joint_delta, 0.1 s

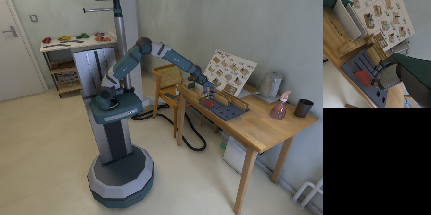R joints -73 40 85 15 -24, 263 648 838, 26 1 -96, -3 100 0, 12, tips 15 33 125, 24 61 125, 7 60 125. Torso joints 499. Base. Camera 1046 -155 1475, -73 39 -56, 48 87 -2

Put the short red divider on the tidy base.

R500517503479500501t500500500i500500500m500500500 B500500500
